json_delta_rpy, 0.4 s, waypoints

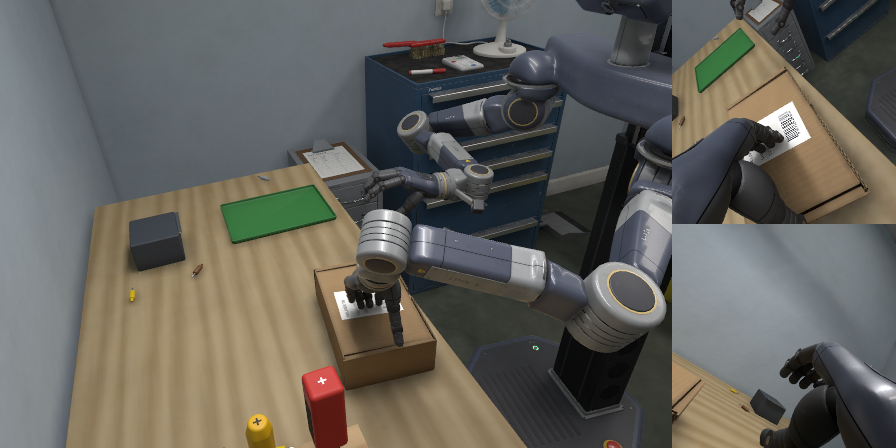R 483 -96 941, 85 0 -53, 53 0 85, 63, tips 15 8 124, 21 86 125, 4 86 125, -12 86 122, -27 88 109. L 557 188 898, -9 15 -99, -3 99 15, 96, tips 15 12 123, 21 -105 124, 4 -107 125, -13 -107 122, -28 -104 102. Base. Camera 744 760 1480, -16 -83 -54, -97 22 -6

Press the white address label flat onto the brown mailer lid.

{"right": {"position": {"x": 0.8, "y": 0.3, "z": -0.6}, "rotation": {"roll": 0.0, "pitch": 0.1, "yaw": 0.0}, "thumb": {"thumb_x": 0.1, "thumb_y": -0.5, "thumb_z": 0.1}, "index": {"index_x": 0.0, "index_y": 0.2, "index_z": 0.0}, "middle": {"middle_x": 0.0, "middle_y": 0.2, "middle_z": 0.0}, "ring": {"ring_x": 0.0, "ring_y": 0.2, "ring_z": 0.0}}, "left": {"position": {"x": 17.3, "y": 1.4, "z": 12.4}, "rotation": {"roll": 0.5, "pitch": 0.2, "yaw": 0.0}, "thumb": {"thumb_x": 0.0, "thumb_y": 0.0, "thumb_z": 0.1}, "index": {"index_x": 0.0, "index_y": -1.3, "index_z": -0.2}, "middle": {"middle_x": 0.0, "middle_y": 0.2, "middle_z": 0.7}, "ring": {"ring_x": 0.0, "ring_y": -0.1, "ring_z": 0.0}, "little": {"little_x": -0.6, "little_y": -0.5, "little_z": -0.5}}, "base": {"forward": -0.1, "left": 0.0, "turn_left": 0.0}}
